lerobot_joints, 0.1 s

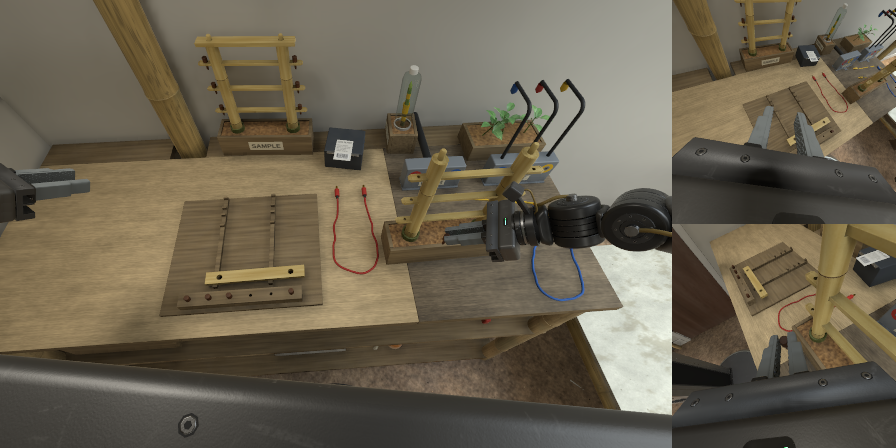R joints 71 58 -107 105 -16 15 -126, 479 -205 220, 15 80 -59, 98 -19 0, 11. L joints 91 105 -97 130 -33 0 -95, 424 454 396, 69 -38 -62, -48 -88 0, 31. Torso joints 913. Base. Head 5 57. Camera 120 6 795, 54 4 -84, 8 -100 0
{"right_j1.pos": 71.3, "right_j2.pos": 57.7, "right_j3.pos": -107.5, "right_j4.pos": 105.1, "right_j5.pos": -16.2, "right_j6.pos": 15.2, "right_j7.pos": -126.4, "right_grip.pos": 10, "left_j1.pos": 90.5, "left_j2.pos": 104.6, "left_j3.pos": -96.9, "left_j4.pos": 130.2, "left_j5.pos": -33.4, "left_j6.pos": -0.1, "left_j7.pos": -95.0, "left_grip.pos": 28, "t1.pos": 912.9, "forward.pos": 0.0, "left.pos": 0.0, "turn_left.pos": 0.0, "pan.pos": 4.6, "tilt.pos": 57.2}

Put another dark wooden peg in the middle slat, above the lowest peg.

{"right_j1.pos": 73.4, "right_j2.pos": 62.9, "right_j3.pos": -106.6, "right_j4.pos": 102.6, "right_j5.pos": -18.5, "right_j6.pos": 21.2, "right_j7.pos": -126.8, "right_grip.pos": 0, "left_j1.pos": 90.5, "left_j2.pos": 104.5, "left_j3.pos": -96.9, "left_j4.pos": 130.1, "left_j5.pos": -33.4, "left_j6.pos": -0.1, "left_j7.pos": -95.0, "left_grip.pos": 28, "t1.pos": 913.0, "forward.pos": 0.0, "left.pos": 0.0, "turn_left.pos": 0.0, "pan.pos": 4.7, "tilt.pos": 57.2}
